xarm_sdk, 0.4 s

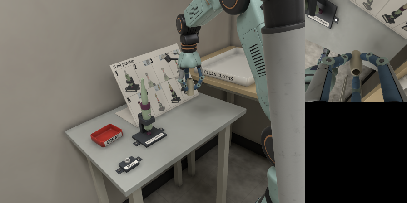R 411 -227 936, 0 1 -100, -18 -98 -1, 26, tips 0 -21 147, 17 10 147, -19 11 146. Base. Camera -106 541 1351, 62 -64 -46, -75 -65 -10
arm.set_servo_cartesian([411.4, -227.3, 936.0, -179.4, 0.0, -10.5])
arm.set_gripper_position(154)
arm.move_thumb(0.0, -20.5, 146.7)
arm.move_index(17.2, 10.2, 147.0)
arm.move_middle(-19.2, 11.0, 146.0)
base.move(0.0, 0.0, 0.0)

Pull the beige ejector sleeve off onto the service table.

arm.set_servo_cartesian([409.5, -230.4, 840.9, -179.8, 0.2, -12.0])
arm.set_gripper_position(64)
arm.move_thumb(0.0, -13.5, 143.9)
arm.move_index(9.0, 3.9, 143.1)
arm.move_middle(-12.1, 7.1, 143.0)
base.move(-0.2, 0.0, 0.0)
